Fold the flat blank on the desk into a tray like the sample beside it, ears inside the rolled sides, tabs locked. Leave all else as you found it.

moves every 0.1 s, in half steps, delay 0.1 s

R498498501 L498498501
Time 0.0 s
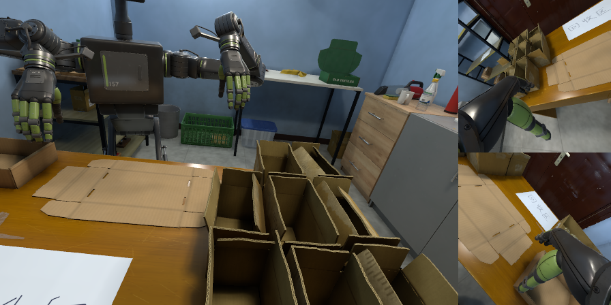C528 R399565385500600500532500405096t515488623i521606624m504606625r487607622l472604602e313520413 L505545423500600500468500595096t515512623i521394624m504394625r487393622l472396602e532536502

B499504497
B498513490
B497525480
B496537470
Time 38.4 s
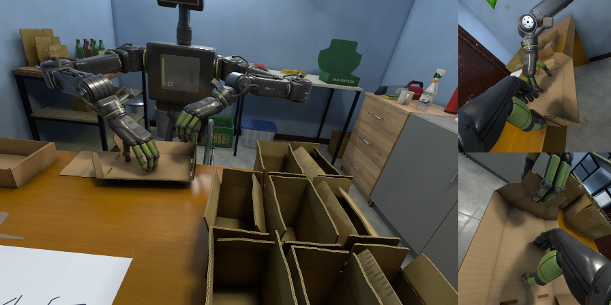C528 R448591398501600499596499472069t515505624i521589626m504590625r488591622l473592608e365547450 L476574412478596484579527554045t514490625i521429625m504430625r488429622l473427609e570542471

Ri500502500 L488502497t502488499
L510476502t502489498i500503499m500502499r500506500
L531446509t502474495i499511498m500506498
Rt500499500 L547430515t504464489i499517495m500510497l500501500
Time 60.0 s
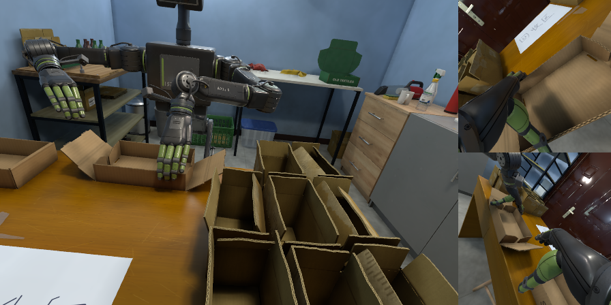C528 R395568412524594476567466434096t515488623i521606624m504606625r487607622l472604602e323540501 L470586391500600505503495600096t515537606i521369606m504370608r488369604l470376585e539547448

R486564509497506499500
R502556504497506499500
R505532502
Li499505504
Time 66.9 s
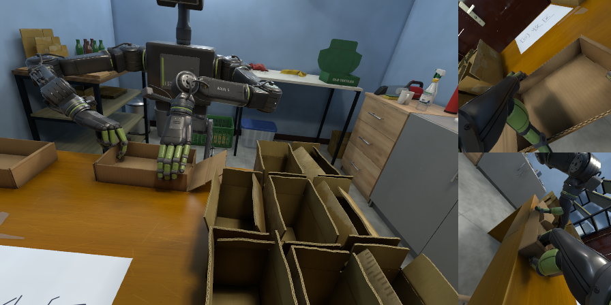C528 R427590402526593474596472497004t516544621i523563624m507564626r490541560l478540554e342549468 L470586390500600504502496600096t515537606i521370607m504370608r488369604l470376585e539547448

Rt502515493i499491497m499485493r500501499
R501496497503500507500t502517492i499490497m499484493r500501498
R503498496510498517500l500501499
R503502496515498522500t502514494i499492498m499486494r500501498l500501498
R503506496518498523500t501512495i499493498e529472468 Li500505503
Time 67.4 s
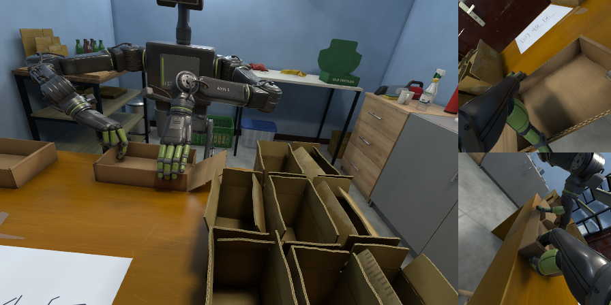C528 R428590402519596478598480497004t516544621i524563624m507563626r490542557l478541553e345545464 L470586390500600504502496600096t515536606i521370607m504370608r488369604l470376585e539547448

R502514495523498525500t501512495i499494498m499488495r500501499
R502526495529500524500t501512495i499495498m499489495 Lt499494504
R499536494528500517500m499491496
R497546495520500510500t500512495m499491496
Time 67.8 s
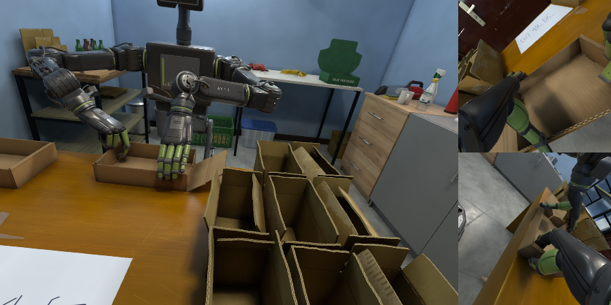C528 R428589401504600492600496497005t517541622i523561624m507561625r490544554l478542551e353541457 L470586391500600504502496600096t515536606i521370606m504370608r488369604l470376585e539547448

R494548496514502507500m499492497
R492548497t500513495
Lt499496503i499506504
Rt500513495 L500510500m500500501
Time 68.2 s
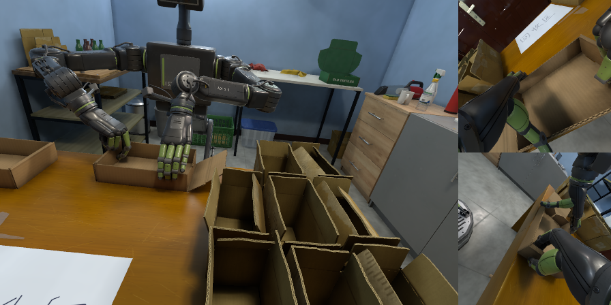C528 R429589401502600495600498498005t517540623i523560623m507559624r490543553l478542551e354540457 L470586391500600505502495600096t515536607i522369606m504369608r488369604l470376585e539547448

hold
R492550497
R492552497 Lt499496503i498507505r499500501
hold
Lt499497503
Lt499497502r500501500
hold
Li499508504
R493552499512502507500t501521491i499494499m499490496
R494550501513502514500t501522490i499493498m499490495
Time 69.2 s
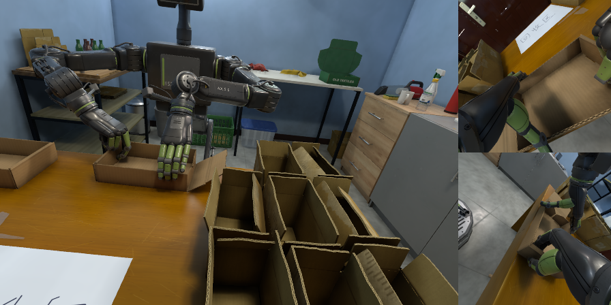C528 R429589401501600494600499498004t517540623i523560623m506559624r490543553l478542551e354540456 L470586391500600504502496600096t515536606i521370607m504369609r487369604l470376585e539547448

R495550503513502518500t501523490i499493498m499489495
R495550503514502520500 Li498507505
R495550503512502521500 Li498506505
R495550503510502520500
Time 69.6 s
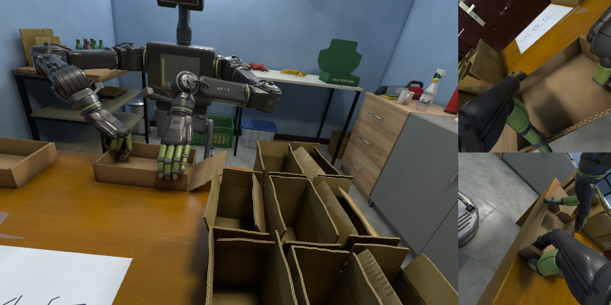C528 R429590401489599496599511497004t516539623i523558623m506558623r490543554l478542551e358537454 L470586391500600504502496600096t515536606i521370607m504369609r487369604l470376585e539547448

R495550503510502515500
hold
R490546503
hold
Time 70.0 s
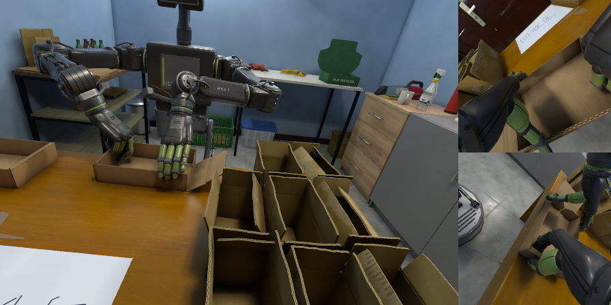C528 R429591401484599497599516497004t516538623i523557623m506557622r490543553l478542551e360536453 L470586391500600504502496600096t515536606i521370607m504369609r487369604l470376585e539547448

Lt499497502
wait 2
R488532503497500499500t502521491i500497499m500493498e486506509 Le504506503
R487514506485498496500t501519492i500498499
R488504508479498488500t501517493m500494498 Li499507504
R488502508476498478500t501515494i499497499m499493498
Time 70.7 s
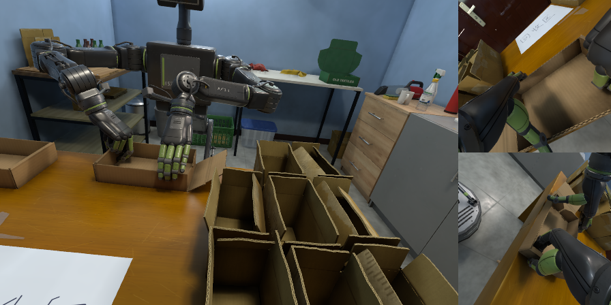C528 R429590401486598489599514497004t516540623i523559623m507559623r490544556l478542551e355535456 L470586390500600504502496600096t515537606i521371608m504369609r487369604l470376585e539547448

R488500508482500471500t501513495
R487502506491500467500
R487502502501500464500t501511496i500496499m500491496 Li499505503
R488502499510500464500t501512496m500490496
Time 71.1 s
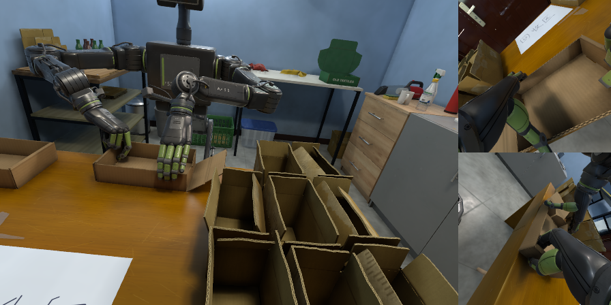C528 R428590402508597478600492498005t516540623i523560624m506560625r490544557l478542551e346543463 L470586390500600504503496600096t515537606i521372608m504369609r487369604l470376585e539547448

R489504496521500474500 Li499504502
R490506494529496486500t501514495
R493516495528496493500i499496499
R493530495520500499500 Lt498496503
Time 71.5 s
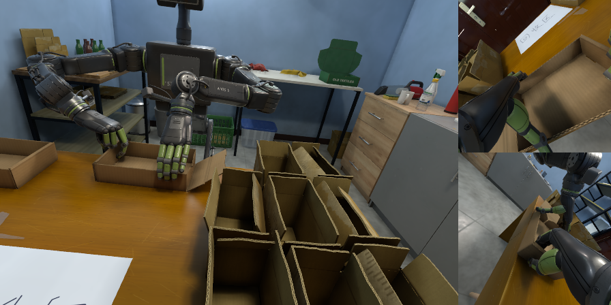C528 R428589402523597492597477499005t515539624i523560624m507559625r490544557l478542551e348547462 L470586391500600504502496600096t515537606i521371607m504369609r487369604l470376585e539547448

R494538496519500507500e519502484
R495544494521500512500 Li498504503e508500503
R495546494525500515500
R494548492527502514500 Li498505504
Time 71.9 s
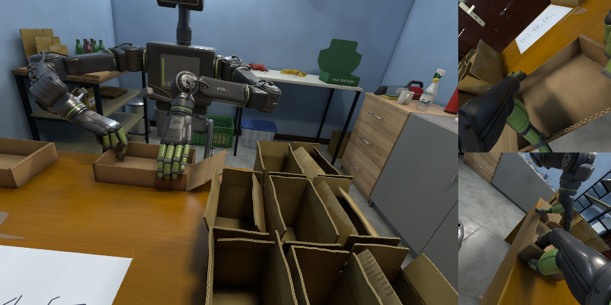C528 R428589402520598498598480499005t514538624i522559624m506558625r490544555l478541551e351545459 L470586391500600504502496600096t515536606i521369606m504369609r487369604l470376585e539547448

R492550493525502510500
Rt502517494m499493497 Li498506504
Lr501500500
Li498507504
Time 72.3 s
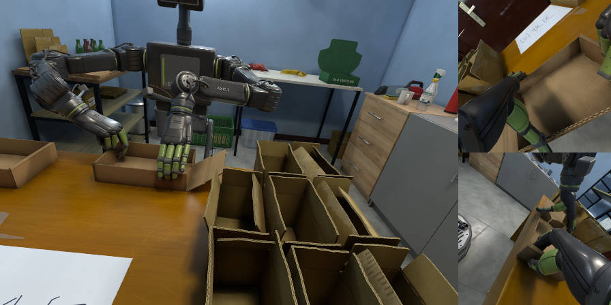C528 R429589402516599503599484500006t514537624i522558624m506557625r490543554l478541551e353544457 L470586391500600504502496600096t515536606i521369606m504369609r488369604l470376585e539547448

Rt503518493i500497499 Li498507505
R491552495516504506500t504529487i499491497m500488494r500500503
R490550498514504507500t506537480i499487495m499484491
R491552500513504509500m499484491r500500502 Lt499497502
R493552499513504509500t506537480i498487495m500483491 Li498507504
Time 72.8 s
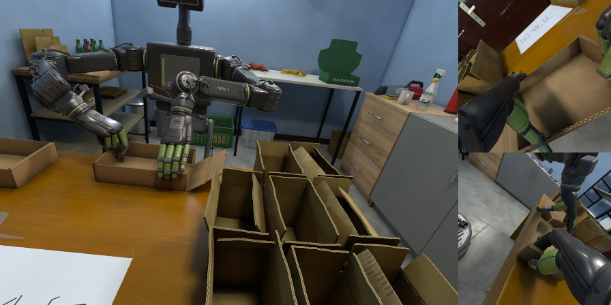C528 R429589402513599501599487499003t515538624i524557623m502556625r490543554l478541551e353543457 L470586391500600504502496600096t515536606i521370607m504369609r488369604l470376585e539547448

R493552499511504510500
R494552501511502510500 Li498507504
R493552503511502510500
R493552503511502510500 Lr499500500
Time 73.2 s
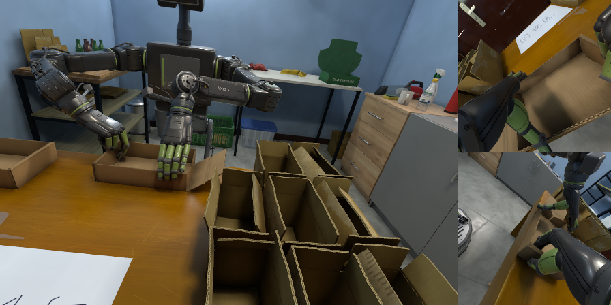C528 R429589401509600499600491498003t516538624i523557624m510556624r490543553l478541551e353542457 L470586391500600504502496600096t515537606i521370607m504369609r488369604l470376585e539547448

R493552503511502508500
hold
hold
Rt503534482i498489495m496485492 L503500501
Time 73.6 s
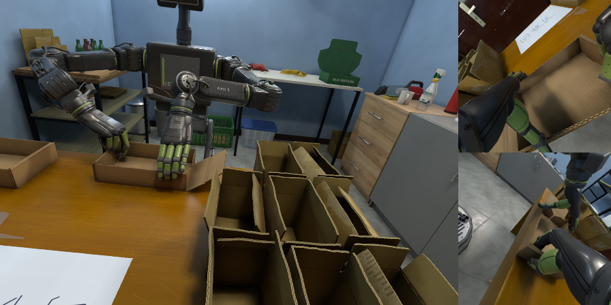C528 R429589401507600498600493497003t516538624i523557624m510556624r490543553l478541551e354541457 L470586391500600504502496600096t515537606i521370607m504369609r487369604l470376585e539547448

Rt503530486i498491497m496487494 L502488499498504501500i497507504
Rt502527488i498493498m496489495 L504468498494516501500
Rt502525489i499494498m496490495 L503448496490530503500
Rt501523491i499495498m497490496 L505440496490538503500t500501500i500503503
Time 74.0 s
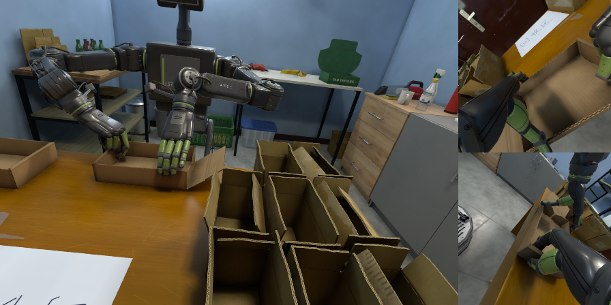C528 R429589401507600499600493498004t516538624i523557624m507557624r490543553l478541551e353541457 L471580391500600501514499599096t514534608i518376610m504369609r487369604l470376585e542544449

Rt501522491m498491496 L506442495490538503500t501502499i502498499
Rt501521491i499496498 L509444491490538503500i502495497
Rt501521492 L513450489492536502500t501502499i502495497
Rt501520492 L508470489496522502500i501497498
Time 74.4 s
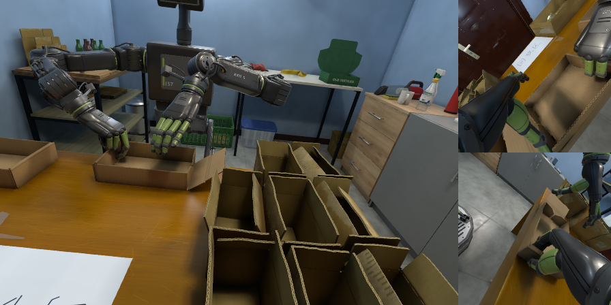C528 R429589401507600499600493498004t516538624i523557623m506557625r490543554l478541551e354541457 L473567390498600494541506591096t515536607i521372608m504369609r487369604l470376585e548541452

Lt500501499
Li500499499
L498502496
Rt501519493i500497499m499492497
L500502496
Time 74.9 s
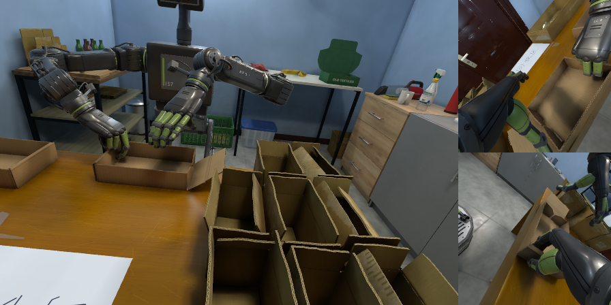C528 R429589401506600499600494498004t516538624i523557623m506557625r490543554l478541551e354541457 L473566390497600494544507590096t515536606i521370607m504369609r487369604l470376585e548540452

L499504494
L497506490
L497506490
hold
hold
